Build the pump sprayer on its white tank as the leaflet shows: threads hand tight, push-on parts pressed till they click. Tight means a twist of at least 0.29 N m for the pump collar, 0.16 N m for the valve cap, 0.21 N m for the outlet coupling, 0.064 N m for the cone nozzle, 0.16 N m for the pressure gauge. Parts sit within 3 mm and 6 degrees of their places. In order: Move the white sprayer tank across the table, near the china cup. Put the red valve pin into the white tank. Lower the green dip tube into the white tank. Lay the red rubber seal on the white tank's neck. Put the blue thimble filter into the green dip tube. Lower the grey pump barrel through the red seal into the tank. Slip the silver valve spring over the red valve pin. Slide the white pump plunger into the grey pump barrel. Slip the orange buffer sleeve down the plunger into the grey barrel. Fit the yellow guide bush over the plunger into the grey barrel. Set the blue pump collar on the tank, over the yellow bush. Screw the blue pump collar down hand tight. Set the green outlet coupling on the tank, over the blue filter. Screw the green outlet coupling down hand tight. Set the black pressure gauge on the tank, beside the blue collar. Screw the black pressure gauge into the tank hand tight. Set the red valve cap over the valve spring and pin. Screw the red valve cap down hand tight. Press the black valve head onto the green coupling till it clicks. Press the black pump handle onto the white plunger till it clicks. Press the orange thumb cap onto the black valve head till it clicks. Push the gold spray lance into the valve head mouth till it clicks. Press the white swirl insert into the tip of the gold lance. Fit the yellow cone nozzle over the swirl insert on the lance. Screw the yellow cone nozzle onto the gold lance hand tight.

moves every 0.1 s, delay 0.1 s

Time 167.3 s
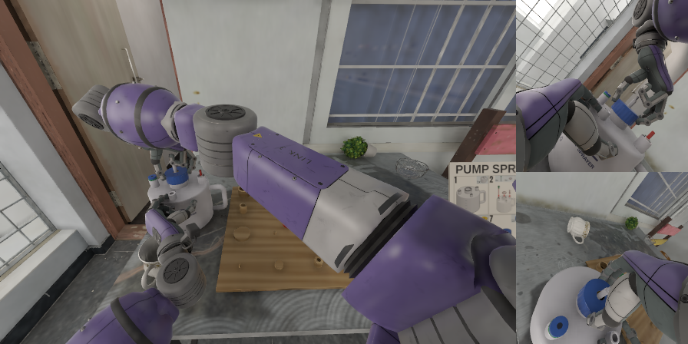C531 R438565360500600500578500562057t516510624i523583625m506582625r490543556e486523315 L444576341507513599598520490041t515492625i515415626m506456575r490460566e430582227 E452531

R500500500500500500500t500499500i500502500m500501500
R500500500500499500500t500498500i500502500m500502500
Rt500498500i500502500m500502500 Li498503499
R500500500500497500500t500495500i500505500m500506500r500499501
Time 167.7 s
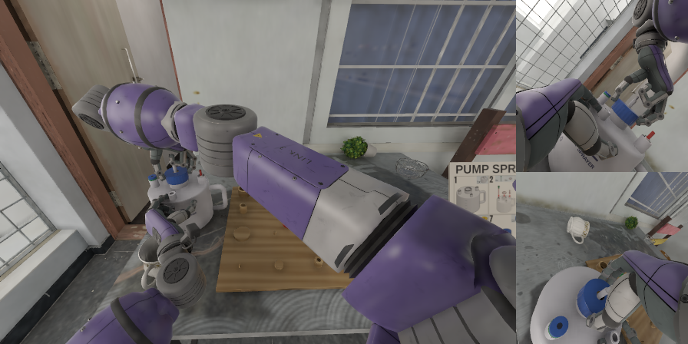C531 R438564360500600500578500562060t516509624i524585625m506583625r490543556e487523315 L444576341507513599598520490041t515492625i515415626m506456575r490460566e430582227 E452531

R499500501500484500500t500496500i500504500r500499505
R500500501500468500500r500499505
R500500501500456500500r500499506e548493528
R500500501500449501500r500499505
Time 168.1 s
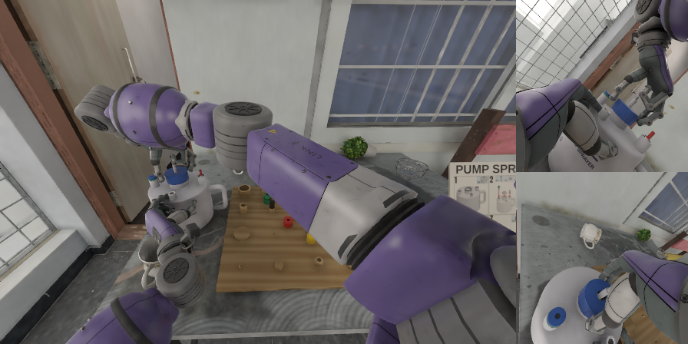C531 R438564360500600500553500585070t515504624i524589625m506589625r490541561e500521324 L444576341507513599597520490041t515492625i515415625m506456575r490460566e430582227 E452531

R500501500499448500500r500499504 Li498503500
R500500500499446500500e550502518
R500500500499446500500
R500500500499446501500
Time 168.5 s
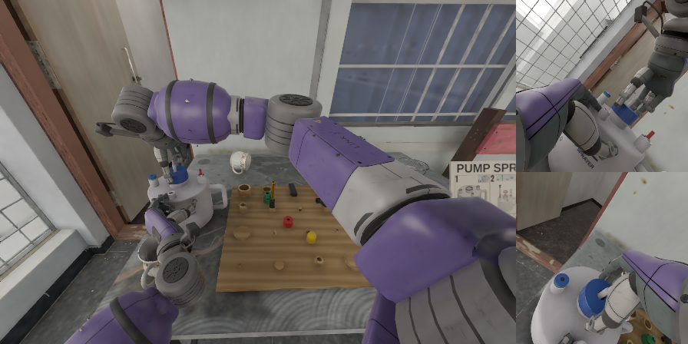C531 R438564360501600500475500597070t515504624i524589625m506589625r490540566e522521332 L444575341507513599597520490042t515492625i515414625m506456575r490460566e430581227 E452531

R500500501499448501500e534509506
R500501501499449501500
R499500502499450501500
R500501502499452501500
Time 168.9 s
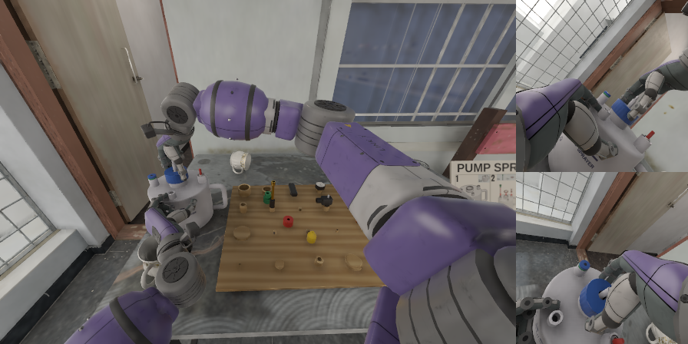C531 R438564360501600500414501550070t515504624i524589625m506589625r490540566e531526333 L444575341507513599597520490042t515492625i515414625m506456575r490460566e430581227 E452531

R500500502499452501500
R499500501499451500500
R499501500500454500500
R499501500500459500500
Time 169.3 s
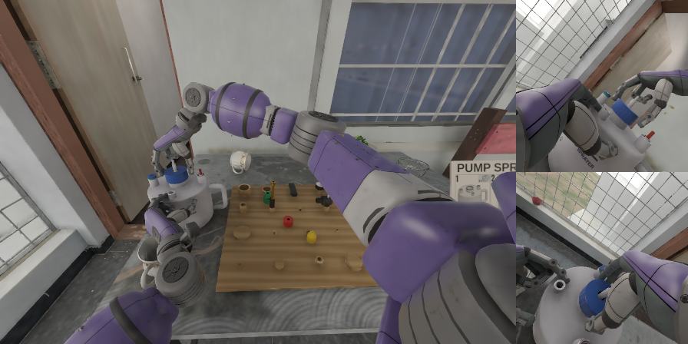C531 R438563360501600500401501488070t515504624i524589625m506589625r490540566e525529333 L444575341507513599598520490042t515492625i515414625m506456575r490460566e430581227 E452531

R500501500500468500500
R500501500500482500500
hold
hold
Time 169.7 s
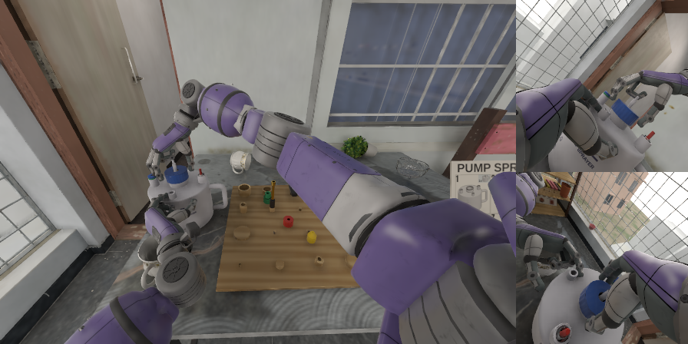C531 R438564360500600499417499444070t515504624i524589625m506589625r490540566e508528328 L445575341507513599598520490041t515492625i515415625m506456575r490460566e430581228 E452531

hold
hold
Rt500504500i500496500m500496500
R500500500t500505500i500495500m500495500
Rm500495500
